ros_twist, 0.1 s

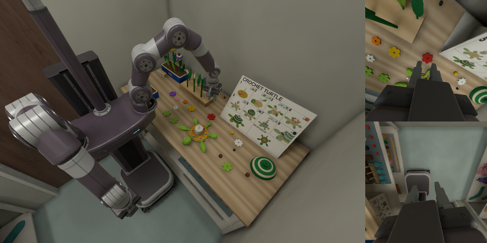R 415 -124 122, 1 0 -100, 18 -98 0, 44. L 207 563 156, -1 13 -99, 94 33 4, 24. Base. Camera 668 -26 876, -49 37 -79, 65 76 -4

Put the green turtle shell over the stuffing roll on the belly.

right_twist: {linear: {x: -0.001, y: 0.003, z: 0.001}, angular: {x: 0.00, y: 0.00, z: 0.00}}
right_gripper: {position: 0.044}
left_twist: {linear: {x: -0.036, y: 0.222, z: -0.020}, angular: {x: 0.09, y: 0.07, z: -0.52}}
left_gripper: {position: 0.024}
cmd_vel: {linear: {x: 0.000, y: 0.000}, angular: {z: 0.00}}
